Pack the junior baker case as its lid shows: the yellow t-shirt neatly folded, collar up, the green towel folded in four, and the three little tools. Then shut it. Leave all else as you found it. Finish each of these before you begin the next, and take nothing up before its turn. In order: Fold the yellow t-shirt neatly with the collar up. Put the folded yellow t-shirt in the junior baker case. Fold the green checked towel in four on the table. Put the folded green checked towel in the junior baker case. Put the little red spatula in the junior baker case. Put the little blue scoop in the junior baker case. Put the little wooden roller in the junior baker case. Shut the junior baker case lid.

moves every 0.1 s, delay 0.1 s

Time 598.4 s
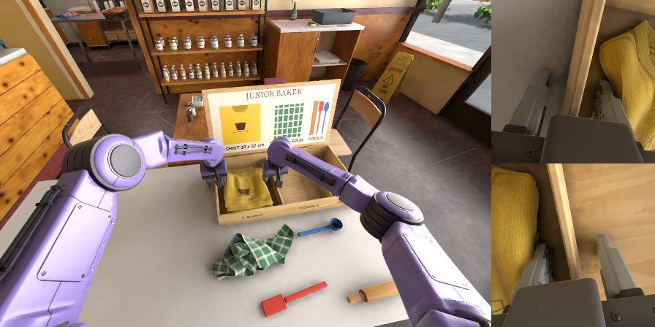C546 R527659378497598520599499517050e578595299 L467659374498599514599500517050e440556304 E500546

R510488500 L490488497e488490498
R507481499 L494482496
R503475498 L497476496
R503474496 L499474494
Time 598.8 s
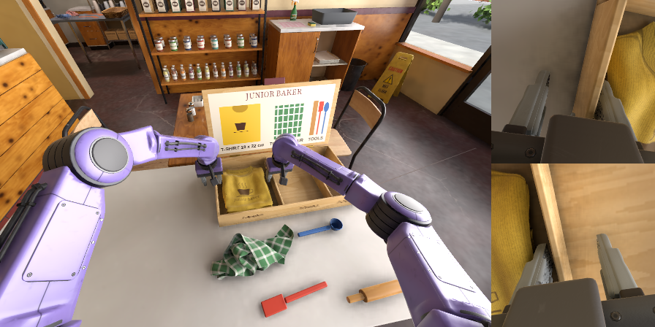C546 R530653378497598521599499517050e582594299 L464654373498599514599500517050e436551302 E500546

R502475495e508493499 L499475493
R502478494 L500477493
R503479493 L500479491
R503480492 L500479490
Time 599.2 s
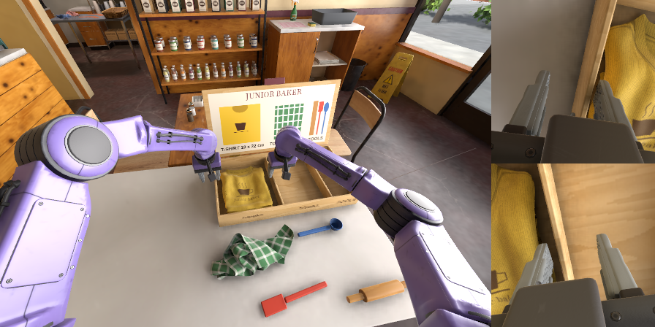C546 R531645376497598521599499517050e585591298 L464645370498599514599499517050e435544299 E500546

R502480491 L501480487
R502480489 L501480486
R502481488 L501481484
R503481487 L501481483
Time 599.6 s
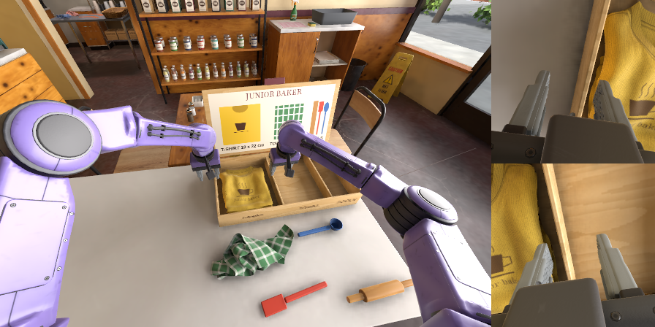C546 R532638372497598521599499517050e589587298 L465638365498599514599500517050e434537295 E500546

R503482486e512495495 L502482481
R503483485 L503483480
R503484485 L503485480
R503486485 L503486481
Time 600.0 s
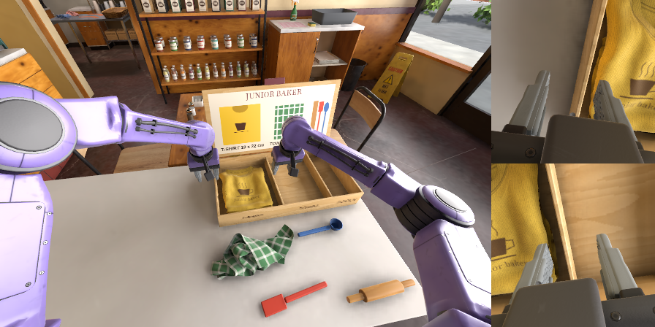C546 R533632367497598521599499517050e593585296 L465632358498599514599500517050e433529290 E500546

R502489488 L502489483
R502492490 L502491487
R501495494 L501495492
hold
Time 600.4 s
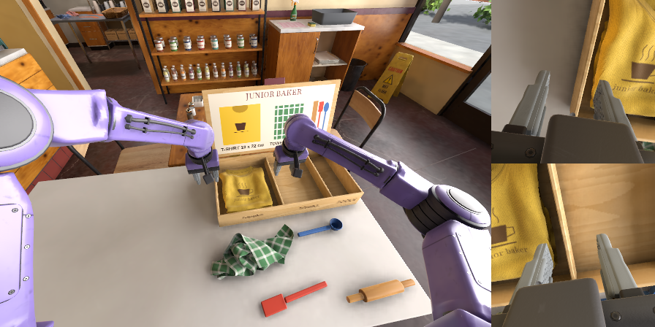C546 R534628363497598521598499517050e596583295 L466628353498599514599500517050e433525287 E500546

hold
hold
R500500497500497499486 L500500494499503500494
R500500494499494499500 L500500487499507500500e491497496
